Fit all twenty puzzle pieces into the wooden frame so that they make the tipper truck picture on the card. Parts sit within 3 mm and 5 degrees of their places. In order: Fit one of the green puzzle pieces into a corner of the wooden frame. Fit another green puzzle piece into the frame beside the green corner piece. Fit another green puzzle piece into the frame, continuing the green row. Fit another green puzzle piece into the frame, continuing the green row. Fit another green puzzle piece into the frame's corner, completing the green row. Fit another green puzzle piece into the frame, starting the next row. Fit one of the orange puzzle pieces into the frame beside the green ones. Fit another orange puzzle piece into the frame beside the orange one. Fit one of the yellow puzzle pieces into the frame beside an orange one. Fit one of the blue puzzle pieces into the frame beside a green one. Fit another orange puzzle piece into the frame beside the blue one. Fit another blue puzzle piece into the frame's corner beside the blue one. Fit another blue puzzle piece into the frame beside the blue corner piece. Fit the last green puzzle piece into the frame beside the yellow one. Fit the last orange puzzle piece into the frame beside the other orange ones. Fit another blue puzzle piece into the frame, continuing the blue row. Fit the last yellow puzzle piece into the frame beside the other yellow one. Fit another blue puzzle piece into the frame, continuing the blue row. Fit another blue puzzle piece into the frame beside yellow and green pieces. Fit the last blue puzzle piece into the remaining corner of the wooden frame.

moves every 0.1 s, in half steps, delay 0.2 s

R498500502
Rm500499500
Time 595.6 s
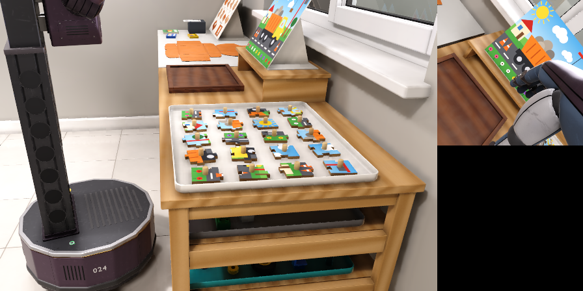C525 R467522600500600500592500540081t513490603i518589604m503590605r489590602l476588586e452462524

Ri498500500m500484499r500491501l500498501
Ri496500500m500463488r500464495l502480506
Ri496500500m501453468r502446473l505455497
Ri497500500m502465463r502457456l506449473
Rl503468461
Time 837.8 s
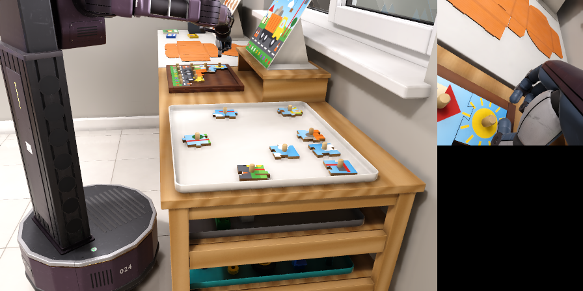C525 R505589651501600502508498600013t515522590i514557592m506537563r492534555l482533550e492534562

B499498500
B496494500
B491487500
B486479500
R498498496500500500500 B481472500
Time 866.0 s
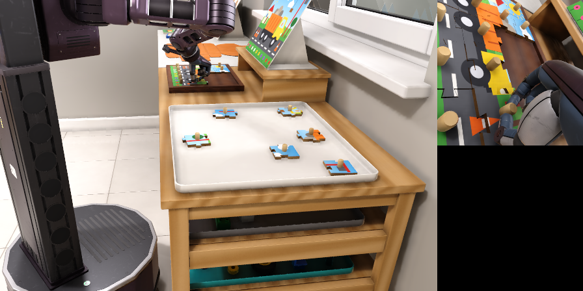C525 R485598586504600502556496582003t515528590i515548591m505538554r491535548l482535544e501531510

R498508500t501502500
Rt500501500i500499500
R498502502t500499500i500501500
Rt500497500i500503500
Rt500495501i500505500
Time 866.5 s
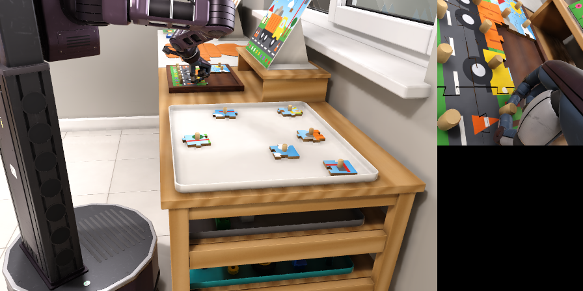C525 R485599586504600502556496582003t515527590i515548591m505538554r491535548l482535544e501531510

Rt499493500i499508500m500499504r500499502l500500501
Rt500497500i499506500m500499506r500498503l501498503
Rm500499506r500499505l500499503
Rm500500504
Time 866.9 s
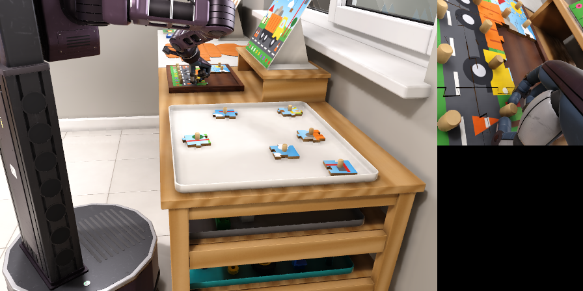C525 R485599586504600502556496582011t515522591i515553592m505537555r491535549l482535544e501532510

Rt500501500m500500503r500500503l500500501
R498496500l500500501
R498480500r500500502l500500501
R500464496500502500500l500500501
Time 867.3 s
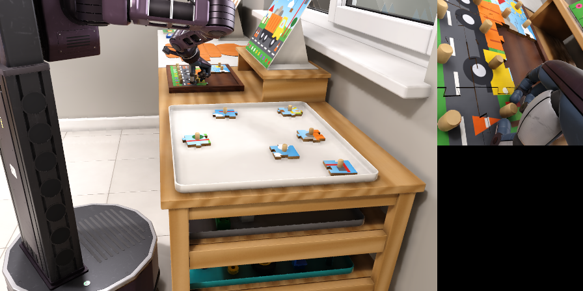C525 R485599586504600502556496582013t515521590i514557591m505536561r492534554l482534547e501532510

R512454475500508500500l500500501e506468470
R527458448500516500500l500500501e508468442
R543468423500522500500e505476418
R550480407498526500500e500486406
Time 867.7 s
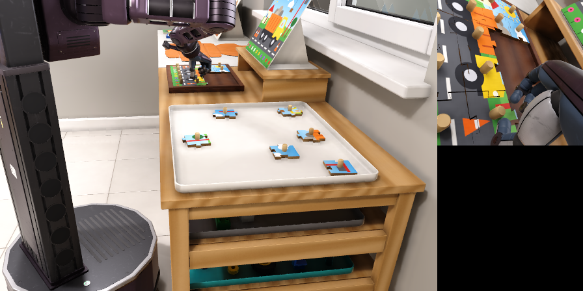C525 R486593584504600502558496581012t515522590i514557591m505536562r492534555l481534548e502528508

R554490401498530500500l501500501e494492399
R556496401500532500500
R556498401500532502500
R556498401498534502500l500499501
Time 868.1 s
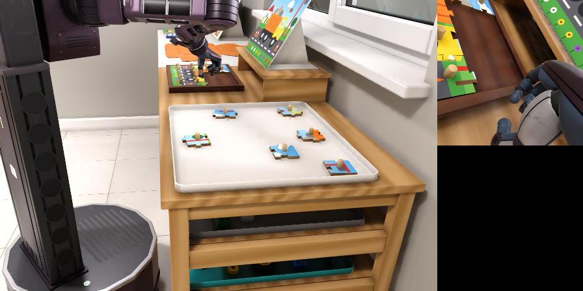C525 R496589567504600501572496570012t515522590i514557591m505536562r492534555l482534549e502524490

R558500401498534500500
R560500402498536500500
R558500403500536500500
R558498405500538500500
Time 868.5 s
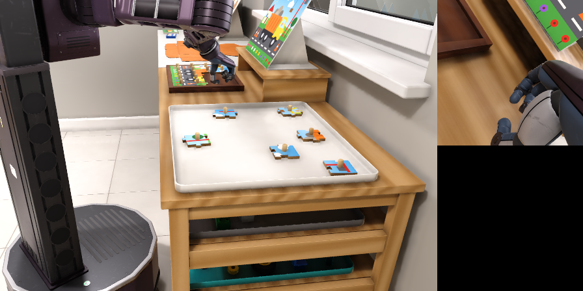C525 R508589547503600500586497551012t515522590i514557591m505536562r492534556l482533550e497525470

R560498406500538500500
R564500406500540500500
R566500406500544500500
R566498406498546500500
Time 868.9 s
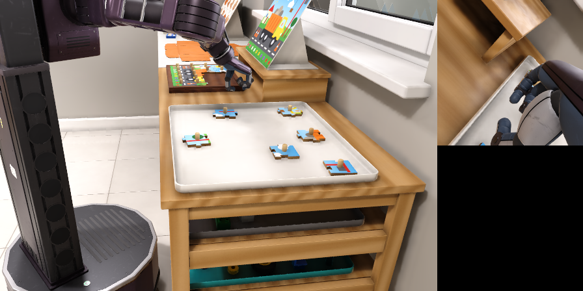C525 R520588527502600500596498527012t515522590i514557591m505536562r492534556l482533550e489526455

R566498408498548500500
R568498408500550500500
R570500412500554500500
R573498414500560500500
